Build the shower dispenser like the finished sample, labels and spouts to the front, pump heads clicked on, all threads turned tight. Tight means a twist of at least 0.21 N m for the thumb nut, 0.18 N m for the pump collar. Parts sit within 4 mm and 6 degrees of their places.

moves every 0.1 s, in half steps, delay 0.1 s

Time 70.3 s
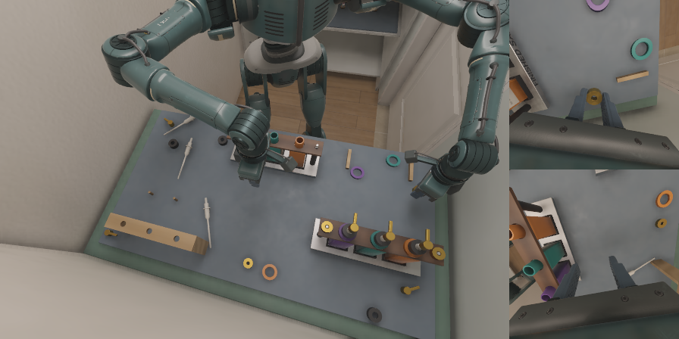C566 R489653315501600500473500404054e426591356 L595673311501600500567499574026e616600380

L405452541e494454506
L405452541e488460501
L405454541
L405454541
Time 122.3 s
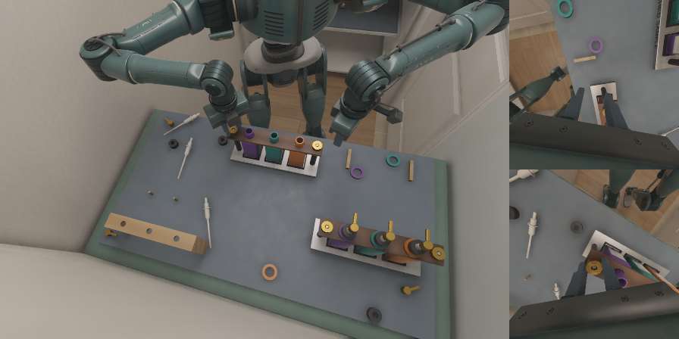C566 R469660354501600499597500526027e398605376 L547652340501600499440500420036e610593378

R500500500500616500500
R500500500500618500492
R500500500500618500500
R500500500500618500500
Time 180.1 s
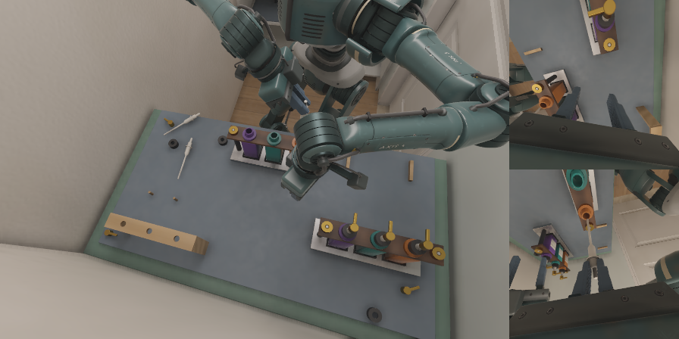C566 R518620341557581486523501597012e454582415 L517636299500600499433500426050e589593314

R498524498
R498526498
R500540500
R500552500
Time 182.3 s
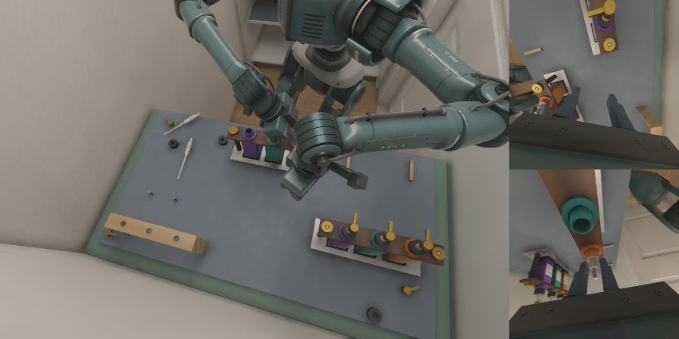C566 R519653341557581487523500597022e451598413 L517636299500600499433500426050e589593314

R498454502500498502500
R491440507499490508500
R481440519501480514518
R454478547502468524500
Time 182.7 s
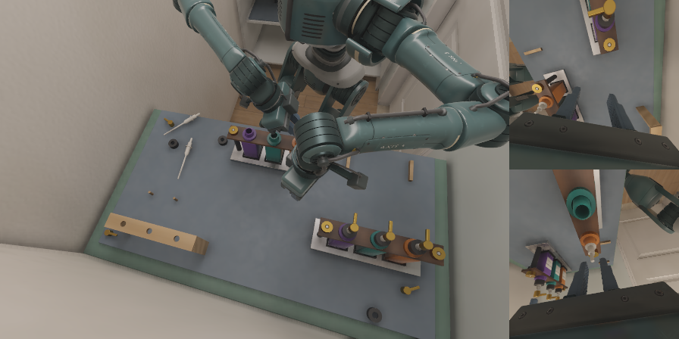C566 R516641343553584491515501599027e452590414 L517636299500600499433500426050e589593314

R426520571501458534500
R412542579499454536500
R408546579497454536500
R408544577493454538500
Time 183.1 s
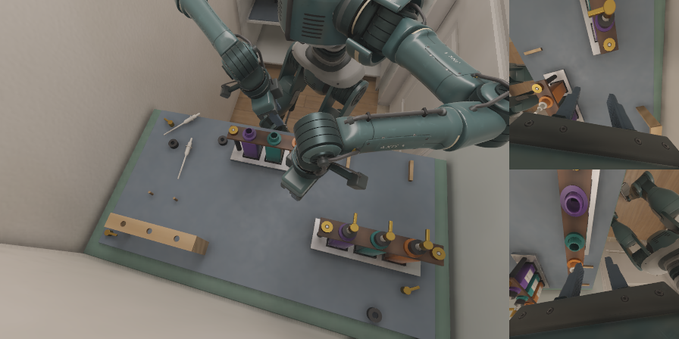C566 R498648359529595504482502598040e445586421 L517636299500600500433500426050e589593314

R406544571489452537500
R399544558487452537500
R394544546483452535500
R389542530479452533500
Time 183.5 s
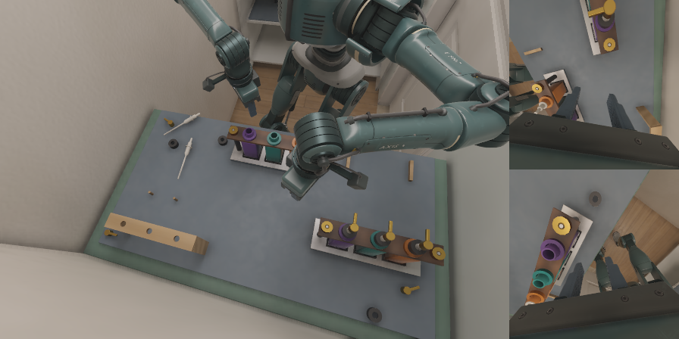C566 R476658372501600498447502585040e436582434 L517636299500600500433500426050e589593314

R386540515475450532500
R386540501474452528500
R386538491472454524500
R387538485470454522500
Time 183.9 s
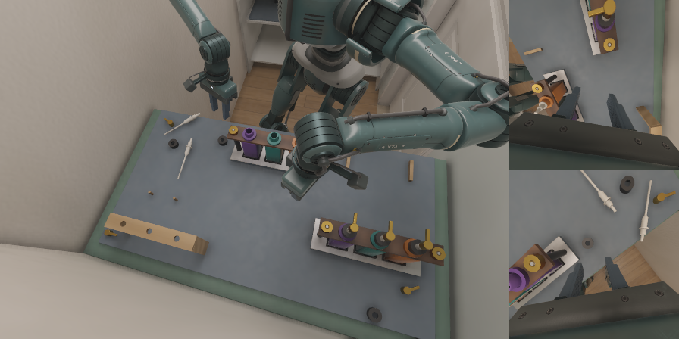C566 R451667373484596475419502559040e427586448 L517636299500600500433500426050e589593314

R391538484468454520500e468536572
R399542482467456515500
R417546486469460512500
R449548486479474508500
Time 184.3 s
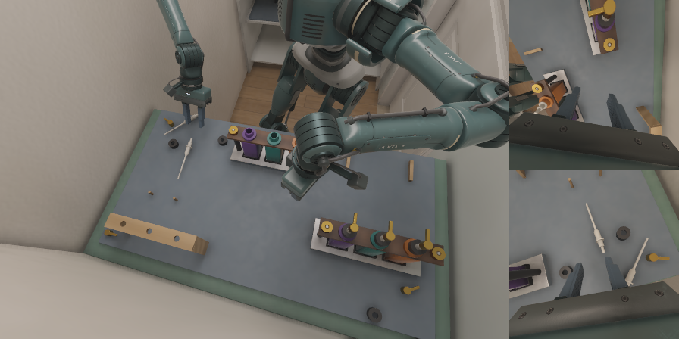C566 R429676370486584448404502529040e421596463 L517636299500600499433500426050e589593314

R479542484490488505500
R497524488
hold
hold
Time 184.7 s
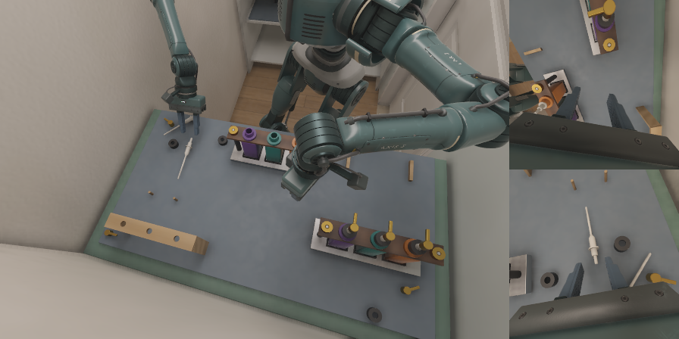C566 R427682368487582444403501523040e420601463 L517636299500600499433500426050e589593314

hold
hold
R497512490
R493526481e502514476
R492534477e504516468
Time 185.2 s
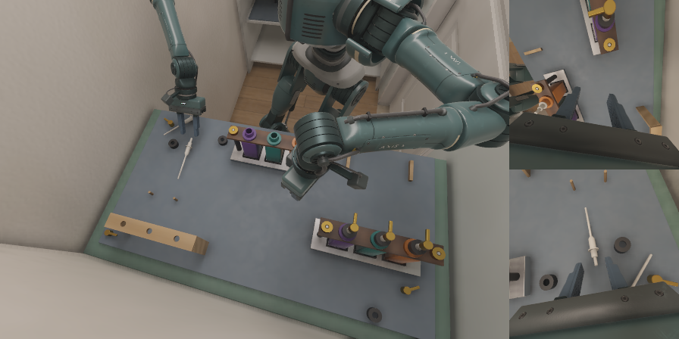C566 R426685366487582444403501523040e420602461 L517636299500600499433500426050e589592314

R492534475
R495528482
R497518486
hold
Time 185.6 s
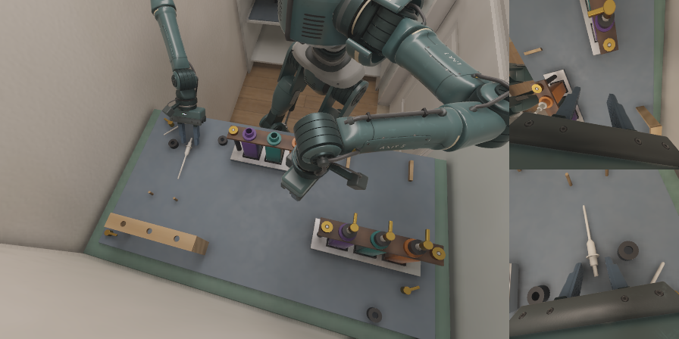C566 R425691362487582444403501524040e421606455 L517636299500600499433500426050e589593314

hold
R500500500
R500500500500500500468
hold
hold
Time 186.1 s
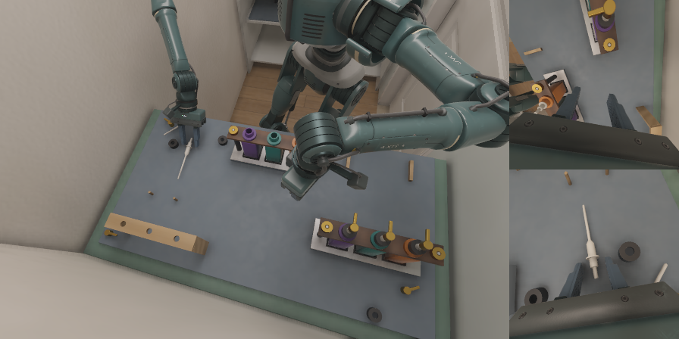C566 R425691362487582444403501523033e421606455 L517636299500600499433500426050e589593314

hold
hold
hold
hold
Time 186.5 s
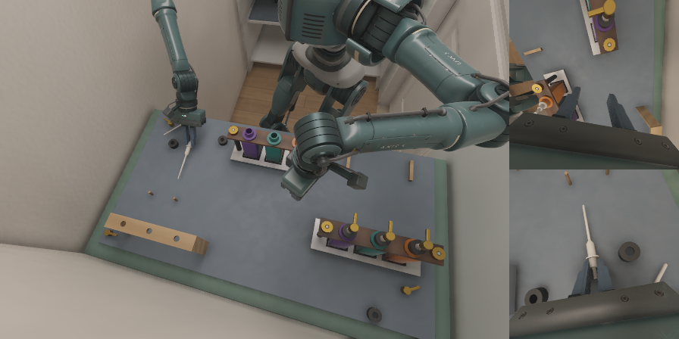C566 R425691361487582444403501523012e421606455 L517636299500600499433500426050e589593314

R500500500500500500495
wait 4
R500478500502502498500
R504452500506508498500
R522430498518518495500e514438473
R545418493531526488500
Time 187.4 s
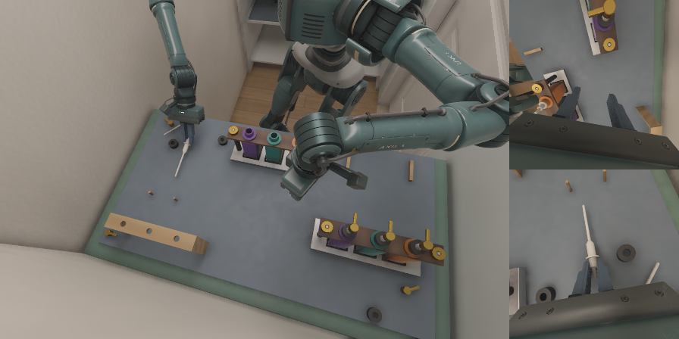C566 R427682361485585450405501530012e422599453 L517636299500600499433500426050e589593314

R563416491537532485500
R575418490537536483500
R581418490538536479500
R581418488536536477500
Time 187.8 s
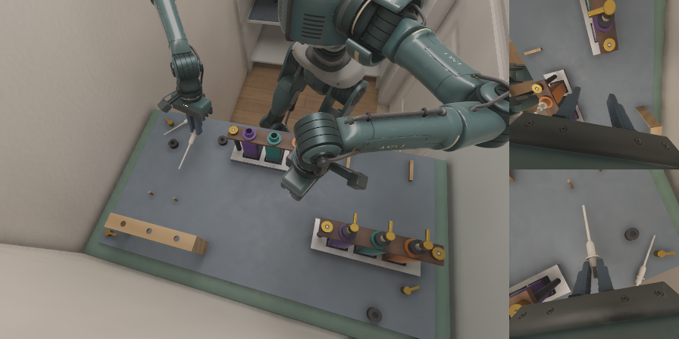C566 R442663359489597480416501554012e431586440 L517636299500600499433500426050e589593314

R583418488534536475500
R583416486532536472500
R583414486531536468500
R583414486527534468500
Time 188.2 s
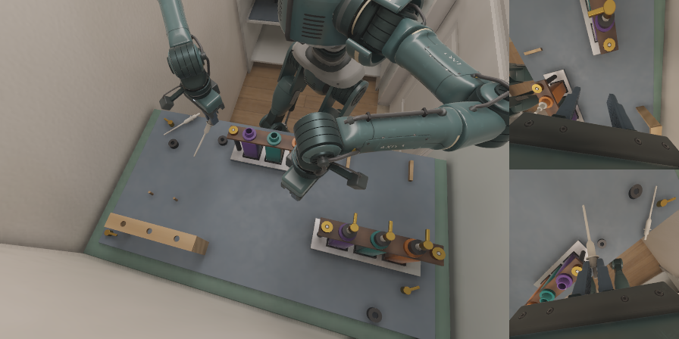C566 R460644356508600505435501576012e442582427 L517636299500600499433500426050e589593314

R585414485525534466500
R586414483523536464500
R586414481521536463500
R586412479517536461500
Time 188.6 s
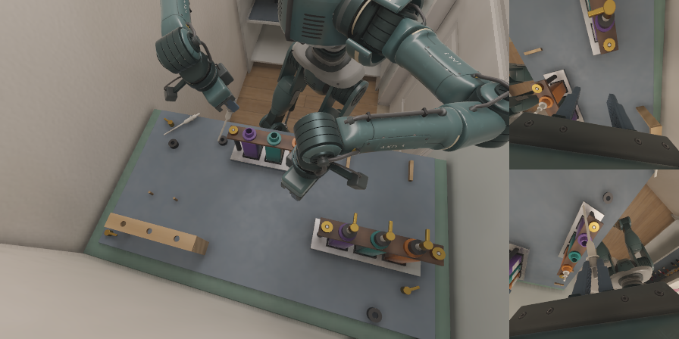C566 R479625352537591517458501591012e452581418 L517636299500600499433500426050e589593314

R588414477515536459500
R584426476513538457500
R570472479509538457500
R551522484505536458500e446538524
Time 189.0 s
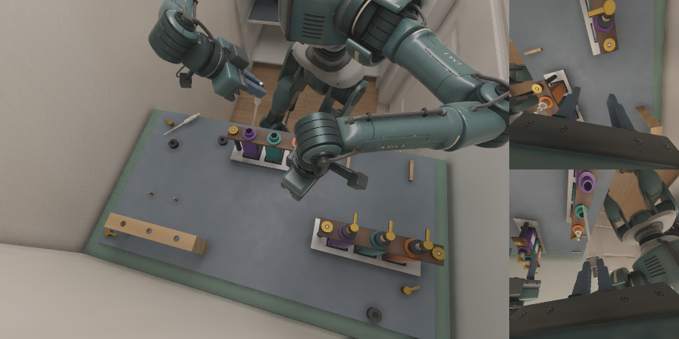C566 R497611348567573510485500599012e453583416 L517636299500600499433500426050e589593314

R527544490502524472500e454538521
R508546495501512486500e473530512
R502530498e486520505
Re494508504
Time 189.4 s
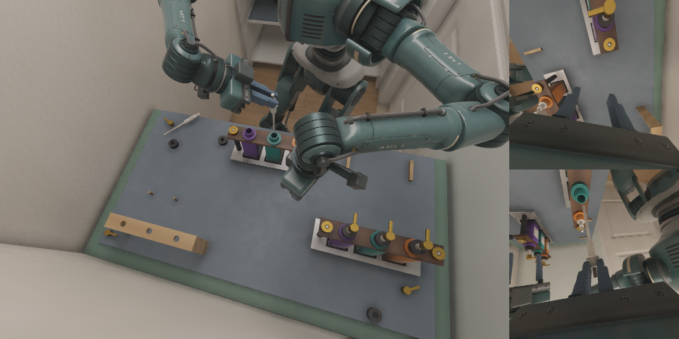C566 R501619346578562503497500600012e446590419 L517636299500600500433500426050e589593314

hold
R498502500
hold
hold
hold
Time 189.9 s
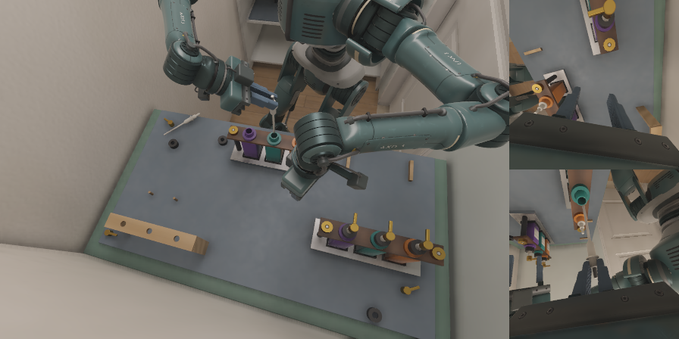C566 R501619346578563502497500600012e446590419 L517636299500600499433500426050e589593314

R500510500
R502522498
R500526498
R500526500
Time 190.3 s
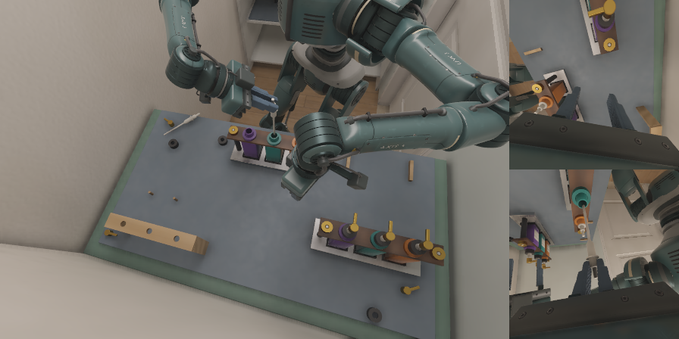C566 R501623346578563502497500600012e446592418 L517636299500600499433500426050e589593314

R500536500
R500552500
R500562500
R500568500
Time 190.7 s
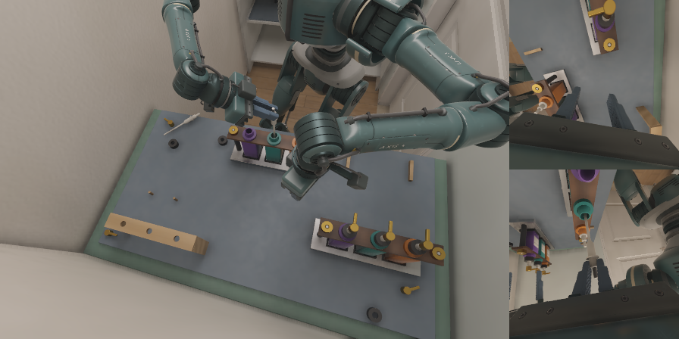C566 R501634346578563503497500600012e444597418 L517636299500600499433500426050e589593314

R500568500
R500566498
R500556500
R500542500
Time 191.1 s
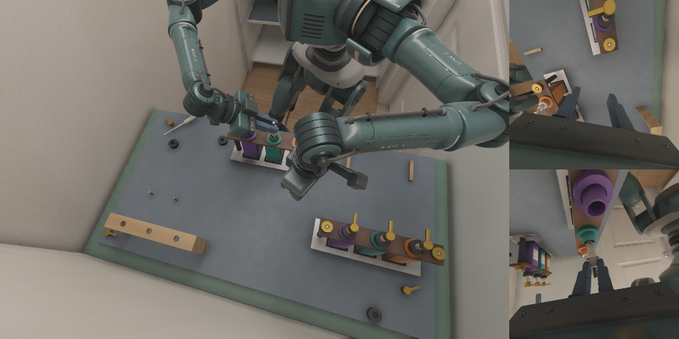C566 R501648346578563503497500600012e444605418 L517636299500600499433500426050e589593314

R500530500
R500520500
hold
R500502500
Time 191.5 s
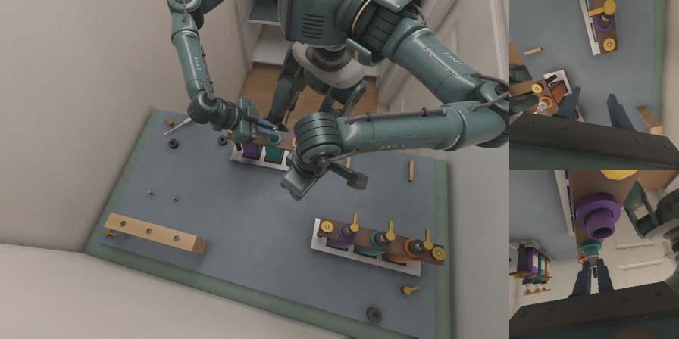C566 R501652346578563502497500600012e444607417 L517636299500600499433500426050e589593314

hold
hold
R500502500500500500510
hold
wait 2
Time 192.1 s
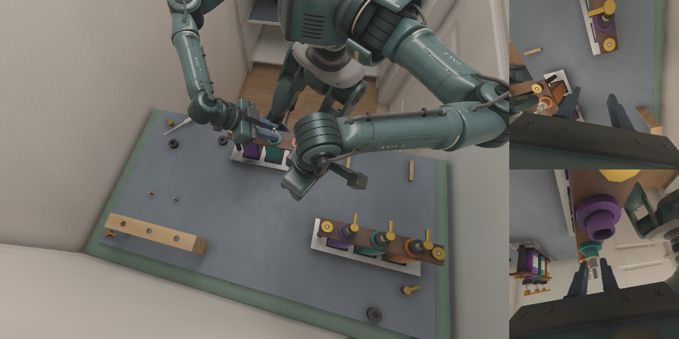C566 R501653346578563503497500600022e444607417 L517636299500600499433500426050e589593314

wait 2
R482484499
R462468499500500502500
R453456510499496514500
R450456524498490528518
